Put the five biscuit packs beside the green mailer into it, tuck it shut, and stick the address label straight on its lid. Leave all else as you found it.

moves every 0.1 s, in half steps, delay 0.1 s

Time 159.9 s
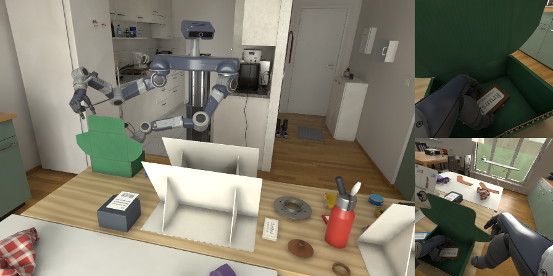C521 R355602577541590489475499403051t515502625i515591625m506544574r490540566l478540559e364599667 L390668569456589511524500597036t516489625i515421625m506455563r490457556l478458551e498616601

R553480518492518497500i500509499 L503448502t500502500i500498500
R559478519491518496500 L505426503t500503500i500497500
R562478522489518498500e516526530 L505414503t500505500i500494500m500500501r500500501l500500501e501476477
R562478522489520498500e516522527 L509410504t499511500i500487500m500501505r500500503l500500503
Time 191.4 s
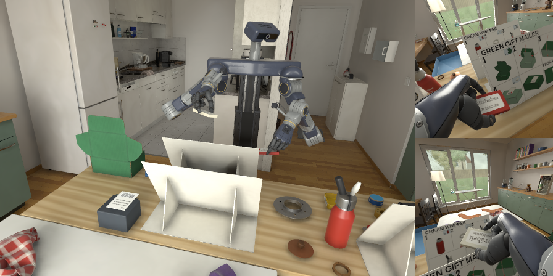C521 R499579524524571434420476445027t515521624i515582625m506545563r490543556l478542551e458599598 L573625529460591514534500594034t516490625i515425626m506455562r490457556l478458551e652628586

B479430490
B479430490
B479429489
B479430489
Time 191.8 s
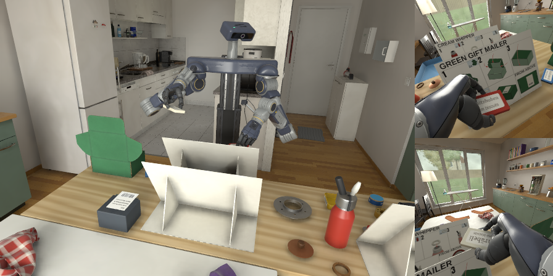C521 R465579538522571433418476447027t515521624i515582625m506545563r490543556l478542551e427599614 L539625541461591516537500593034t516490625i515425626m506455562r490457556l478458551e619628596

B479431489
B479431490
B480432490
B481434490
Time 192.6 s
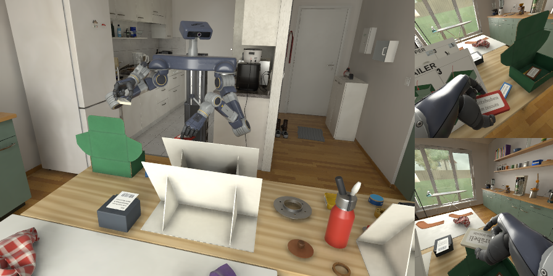C521 R400579569518571432415476453027t515521624i515582625m506545563r490543556l478542551e367599647 L475625567462591518542500591034t516490625i515425626m506455562r490457556l478458551e558628617

B483444491
B484447492
B485450492
B486453493
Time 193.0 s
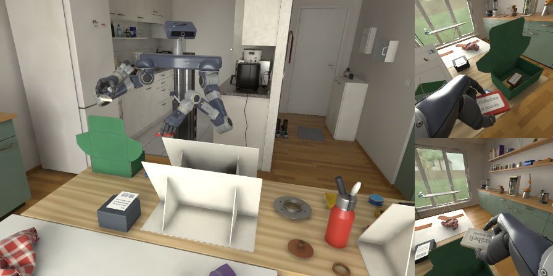C521 R374579583516571431414476455027t515521624i515582625m506545563r490543556l478542551e342599662 L449625579462591519545500589034t516490625i515425626m506455562r490457556l478458551e533628627

B487457494
Lt502481498 B488460494
B490464494
B491468495
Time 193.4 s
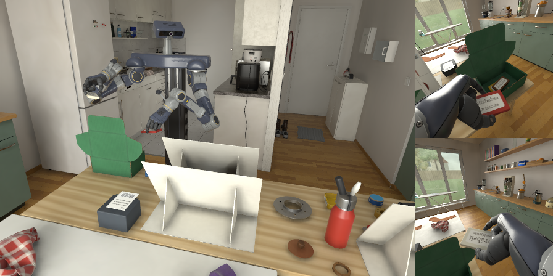C521 R355579594515571431413476457027t515521624i515582625m506545563r490543556l478542551e324599674 L429625589463591520547500588034t516490625i515425625m506455562r490457556l478458551e513628635

B492471496
B493475496
B494480497
B495484498
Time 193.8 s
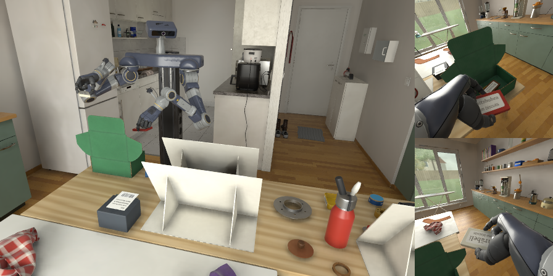C521 R342579601514571431413476458027t515521624i515582625m506545563r490543556l478542551e311599682 L416625595463591520548500588034t517490625i515425625m506455562r490457556l478458551e500628640

B496488498
B498493499
hold
hold
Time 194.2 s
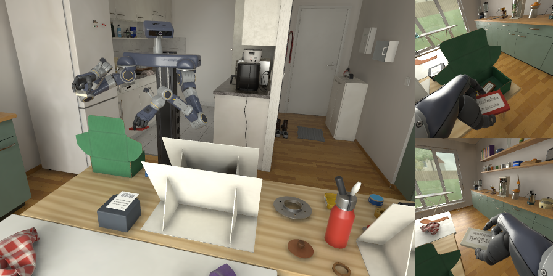C521 R338579604514571431412476458027t515521624i515582625m506545563r490543556l478542551e306599686 L412625597463591520548500588034t517490625i515425625m506455562r490457556l478458551e495628643

hold
hold
hold
hold
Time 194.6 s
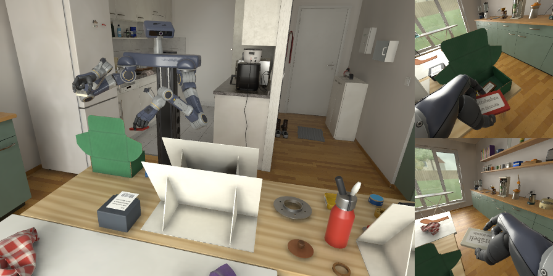C521 R338579604514571431412476458027t515521624i515582625m506545563r490543556l478542551e306599686 L412625597463591521548500588034t517490625i515425625m506455562r490457556l478458551e495628643

hold
hold
L490508486
L475516472
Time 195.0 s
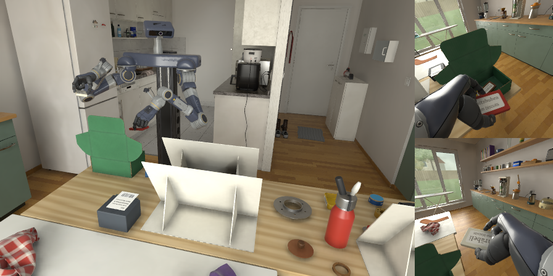C521 R338579604514571431412476458027t515521624i515582625m506545563r490543556l478542551e306599686 L412625597463591521548500588034t517490625i515425625m506455562r490457556l478458551e495628643

L462524456
L452530445
L448532440
L448532440
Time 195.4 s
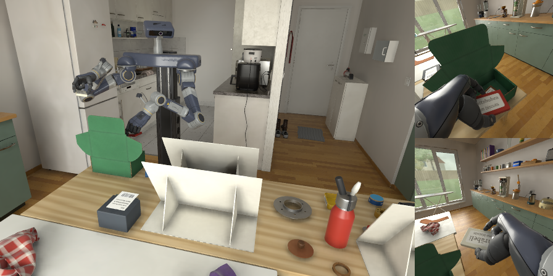C521 R338579604514571431412476458027t515521624i515582625m506545563r490543556l478542551e306599686 L403631586463591521548499587034t517490625i515425625m506455562r490457556l478458551e490626638

L451532444
L456530447497500501500e470476469
L467522459
L479512474499500502500
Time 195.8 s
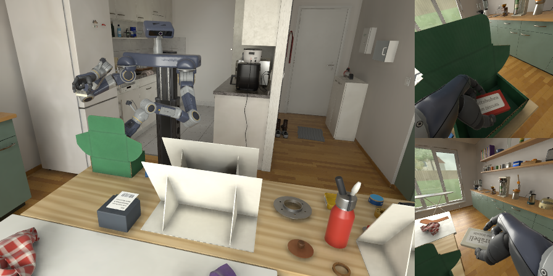C521 R338579604514571431412476458027t515521624i515582625m506545563r490543556l478542551e306599686 L392638573464591521549499587034t517490625i515425625m506455562r490457556l478458551e483621630

L490504489
L498500499
hold
hold
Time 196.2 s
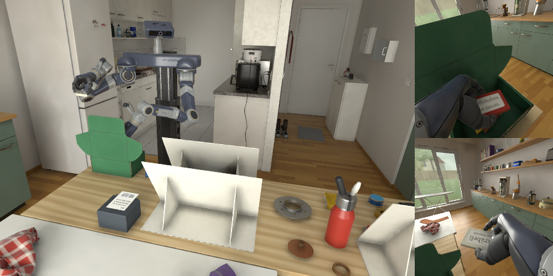C521 R338579604514571431412476458027t515521624i515582625m506545563r490543556l478542551e306599686 L390640570463591521549500587034t517490625i515425625m506455562r490457556l478458551e481619628

L505522496
L508548491
L507568490
L503578492
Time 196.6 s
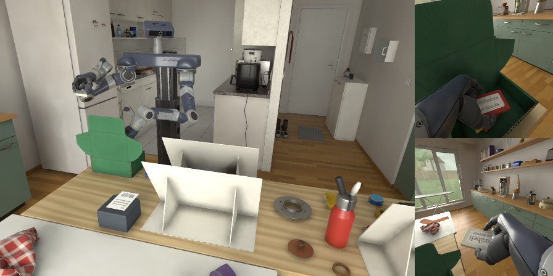C521 R338579604514571431412476458027t515521624i515582625m506545563r490543556l478542551e306599686 L391647569463591521549500587034t517490625i515425625m506455562r490457556l478458551e481621630

L501572498
L502560501
L501544503
L501528503e499500502
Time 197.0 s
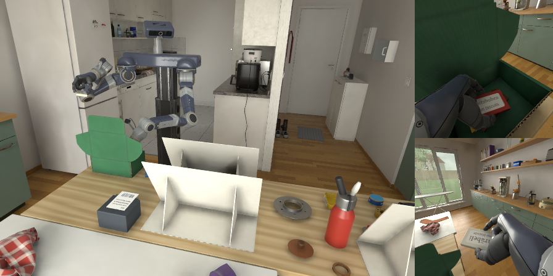C521 R338579604514571431412476458027t515521624i515582625m506545563r490543556l478542551e306599686 L391662568463591521549500587034t517490625i515425625m506455562r490457556l478458551e479625634

L502514501
hold
Lt499481498
hold
R504502501 Lt500486499i501513498
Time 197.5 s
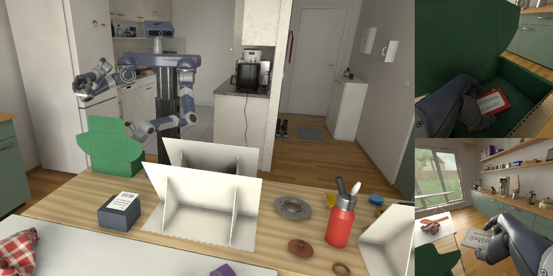C521 R338579604514571431412476458027t515521624i515582625m506545563r490543556l478542551e306599686 L391665568463591521549500587034t517490625i516426625m506455562r490457556l478458551e479626635

R515516491503496499500 Lt500495500i500504500
R530532479506490499500 L503496502t500501500i500499500
R547550469507484500500 L502478501t500502500i500498500
R556560462508482498500e516524487 L502456501t500503500i500497500
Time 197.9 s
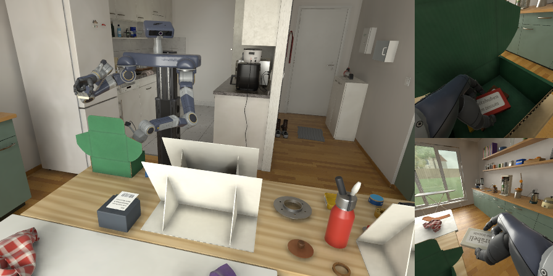C521 R341583602517572433414478455027t515521624i515582625m506545563r490543556l478542551e307601685 L391665568463591521549500587036t517491625i515424626m506455562r490457556l478458551e479626635

R558564462508482498500e517522485 L501432503t500504500i500497500
R558566462508482498500e521524483 L504420505t500507500i500489500m500501505r500502503l500502504
R560566460508480498500e524522482 L515420510t499503500m500501506r500501503l500501503
R560566460509480497500e522520481 L529426514t499500500m500500506r500502506l501502506
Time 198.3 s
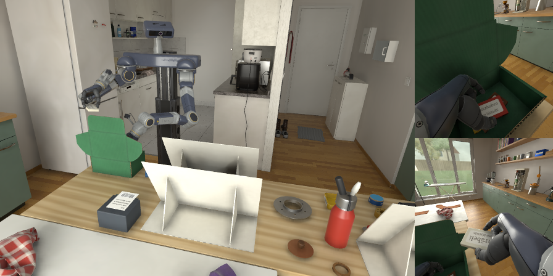C521 R354597593526576441421482442027t515521624i515582625m506545563r490543556l478542551e312606681 L391652568463591520549500587043t516496625i515418626m506456563r490457557l478459552e481623632

R557566461510482499500e521516478 L551448521m500500506r500501504l501501504
R558566459510482499500e523514477 L575470525m500500506r500500503l501501504
R560566460508480498500e525512476 L586486525r500500502
R560566460508480498500e525510473 L588496526r500500502l500500502
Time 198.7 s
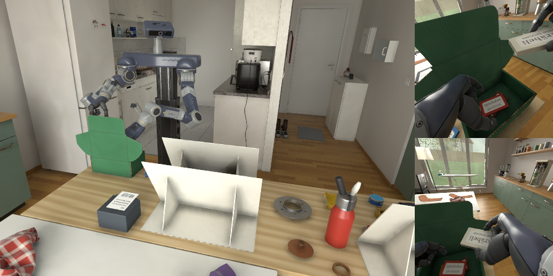C521 R367613584535580452430488429027t515521624i515582625m506545563r490543556l478542551e317610677 L402640572463591520549500587047t516496625i515412626m506456572r490459563l479461558e488624634

R558566459509482497500e527508470 L588502526
R556566458509482497500e528506468 L588502526r500500501
R555564460508482498500e527502465 L585500524r500501501
R553560463508482498500e527500465 L578500523
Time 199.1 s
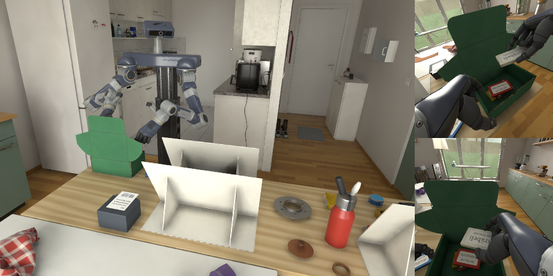C521 R381628575543583464441495419027t515521624i515582625m506545563r490543556l478542551e323612670 L421639578463591520548501588047t515496625i515412626m506456574r490459565l478461560e497629645

R540546471506486499500e525498473 L562502519r500501501
R526530481503492499500e516498482 L541500515
R513514492501496498500 L519500508
hold
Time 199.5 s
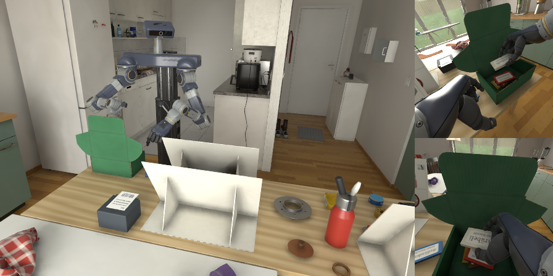C521 R391639569547584473450499413027t515521624i515582625m506545563r490543556l478542551e328612664 L435640582463590520549500587047t515496625i515412626m506456574r490460566l478461560e501632653

hold
L499498502
hold
hold
R498498503
